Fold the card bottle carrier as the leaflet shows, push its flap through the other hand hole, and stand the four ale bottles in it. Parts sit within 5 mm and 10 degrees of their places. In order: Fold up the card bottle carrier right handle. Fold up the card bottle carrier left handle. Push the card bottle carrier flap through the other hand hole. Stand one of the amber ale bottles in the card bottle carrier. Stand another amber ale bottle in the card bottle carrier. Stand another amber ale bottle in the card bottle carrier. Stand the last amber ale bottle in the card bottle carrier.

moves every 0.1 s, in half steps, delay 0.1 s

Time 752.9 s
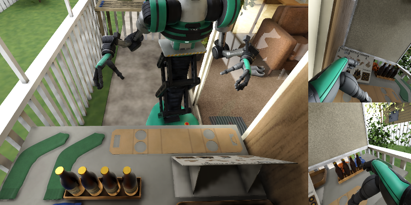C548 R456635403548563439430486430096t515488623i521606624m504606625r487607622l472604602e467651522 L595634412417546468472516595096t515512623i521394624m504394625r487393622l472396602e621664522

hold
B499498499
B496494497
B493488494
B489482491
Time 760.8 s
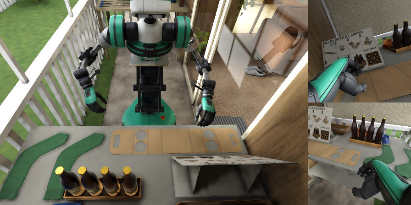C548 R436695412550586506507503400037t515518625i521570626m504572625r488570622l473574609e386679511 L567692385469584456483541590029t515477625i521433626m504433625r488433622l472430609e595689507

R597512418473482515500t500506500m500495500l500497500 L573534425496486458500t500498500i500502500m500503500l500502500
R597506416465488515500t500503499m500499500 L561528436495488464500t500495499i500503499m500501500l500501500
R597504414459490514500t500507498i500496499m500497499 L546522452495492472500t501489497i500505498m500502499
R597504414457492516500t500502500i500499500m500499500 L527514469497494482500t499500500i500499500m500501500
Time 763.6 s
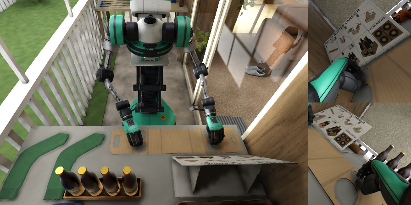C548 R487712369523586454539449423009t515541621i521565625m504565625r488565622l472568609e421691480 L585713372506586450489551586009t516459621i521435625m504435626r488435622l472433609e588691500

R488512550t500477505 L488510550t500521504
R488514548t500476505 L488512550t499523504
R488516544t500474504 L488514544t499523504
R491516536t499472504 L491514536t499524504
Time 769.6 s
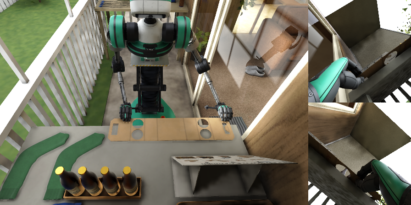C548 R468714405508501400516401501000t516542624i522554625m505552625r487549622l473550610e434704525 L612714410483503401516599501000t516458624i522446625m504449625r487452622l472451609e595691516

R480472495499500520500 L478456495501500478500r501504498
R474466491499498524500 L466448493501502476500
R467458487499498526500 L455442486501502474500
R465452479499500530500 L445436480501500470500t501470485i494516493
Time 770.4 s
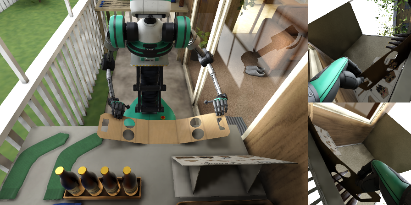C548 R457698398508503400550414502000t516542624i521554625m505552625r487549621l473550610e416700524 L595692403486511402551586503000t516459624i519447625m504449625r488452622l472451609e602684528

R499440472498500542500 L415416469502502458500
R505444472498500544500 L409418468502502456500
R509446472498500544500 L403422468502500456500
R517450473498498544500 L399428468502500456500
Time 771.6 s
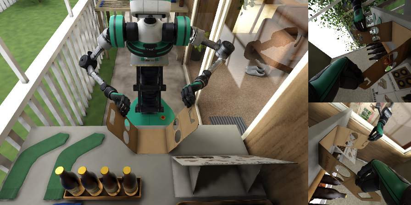C548 R466675387505505400597475504000t516542624i521554625m505552625r487548621l473550610e390681501 L547659389499520402597525504000t516458624i519447625m504449625r488452621l472451609e620652506

R520490493499500520500t501526487i499484493r501497499 L456486490501500482500
R528488493501500526500 L440484490501500474500e488460443
R538488494501500534500 L422484489503500466500e475464425
R540492496499500534500 L420488491503502464500e471466425
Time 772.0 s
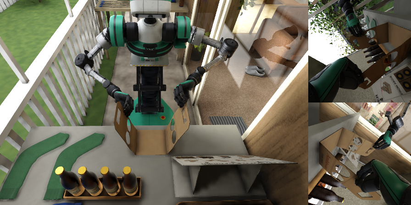C548 R472673385504505400600491504000t516541624i524553625m505552625r488549622l473550610e387675494 L536656387503520402599509505000t516459624i519447625m504449625r488452621l472451609e620643496

R534498497499500530500 L436496495503502470500e470474439
R524506501501498518500 L462506498503500482500e481486463
R512512500502498508500 L482512499502500492500
R504516500 L496516500
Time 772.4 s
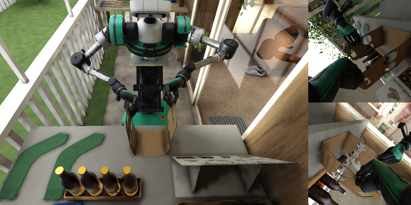C548 R478672385504504400600509504000t516541624i524553625m505551625r488549622l473550610e386667484 L525655386506520402599490504000t515459624i519447625m504449625r488452621l472451609e614637484

R502514500502500500500t502528486i496486493r501495497 L500516498
R502510498 L500514498
R502508500 L500510498
R500508500 L500508500
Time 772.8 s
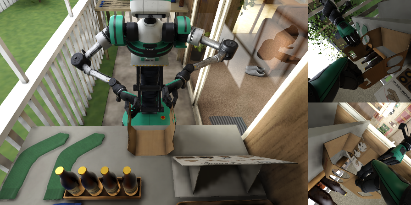C548 R478675385503505400599510504000t516541624i522553625m505552625r488550621l473550610e386667484 L525658386506521402599489504000t515459624i519448625m504449625r487451622l472451609e614638483

R500508500 L500508498
hold
hold
Lt502470485i501514493r501505498
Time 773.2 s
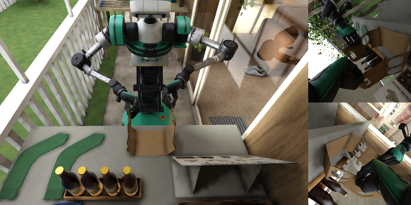C548 R478676385503505400599510504000t516541624i522553625m505552625r488550621l473550610e386668485 L525658386506521402599489504000t515460624i519448625m504449625r487450622l472451609e614638483

hold
Li499513494
Li496510496m501508496
hold
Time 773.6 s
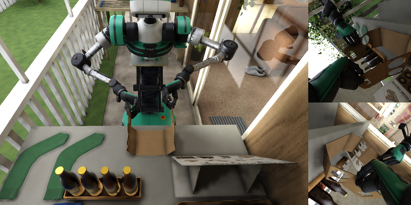C548 R478676385503505400599510504000t516541624i522553625m505552625r488550621l473550610e386668485 L525659386506521402599490504000t515460624i523449625m504449625r487450622l472451609e614638483

R506502500500500496500 L498502500500500504500i497511495r501506497
R512504500500500492500 L494502500500500508500
R524508501503500486500 L488504498499500514500
R532510501503498480500 L482508497499498520500t504470485i500512494m501509495
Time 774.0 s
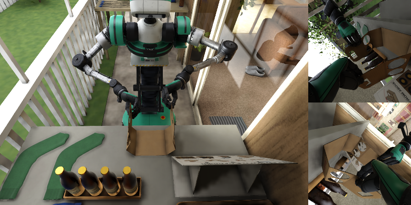C548 R480676385504505400600506504000t516541624i522553625m505552625r488550621l473550610e388671485 L524659386505521402600494504000t513460624i520449625m504449626r487449622l472451609e614640483

R536512501501498478500 L480512497499498524500
R534514501501500478500 L482516497499500524500
R530516501501500478500 L482518497499500522500
R528518501501500480500 L480520497499500518500
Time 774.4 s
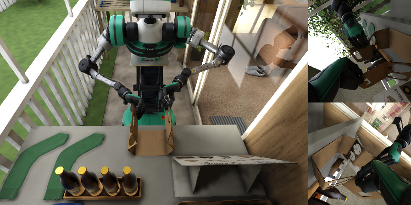C548 R486678385505505400600493505000t516541624i522553625m505552625r488550621l473550610e394679486 L520661386503521402600507504000t514460624i522448624m504449626r487450622l472451609e612647483

R526522501 L480520499500500512500
R526522501500500494500 L478520499500500506500
R524522501 L478520497
R522522501 L478520497
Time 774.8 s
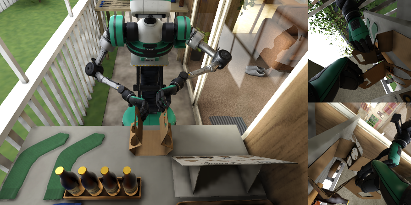C548 R492682386505505400599486505000t516541624i522553625m505552625r488550621l473550610e403688489 L515665386501521402599514504000t514460624i522448625m504449625r487451622l472451609e609655481

R518522501500500502500 L480522497500500498500
R516522501500500508500 L478522499500500492500
R514522501499500514500 L474522499501500486500
R514522501499500520500 L472520497501500482500
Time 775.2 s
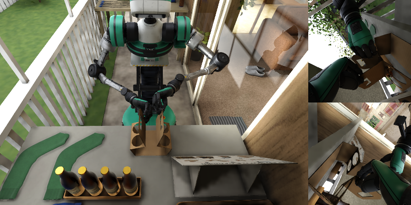C548 R495686386505505400599489505000t516541624i522553625m505552625r488550621l473550610e406690489 L512669386502520402599510504000t515459624i522448625m504449625r487451622l472451609e606657480

R512524500499500522500 L472520497503500478500
R510524500499500522500 L474520499503500476500
R508520500501500518500 L478518499501500480500
R506514500501500514500 L484514499501500486500
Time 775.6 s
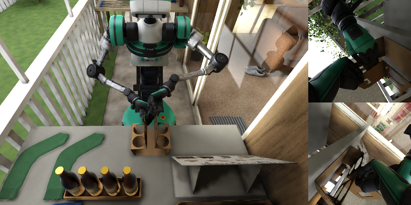C548 R497691386504504400600504504000t516541624i522553625m505552625r488550621l473550610e405687485 L506673386505521402600495504000t515459624i522448625m504449625r487451622l472451609e602655474

R502508500502500508500
L498502500t504470485
R500500500500500500500
hold
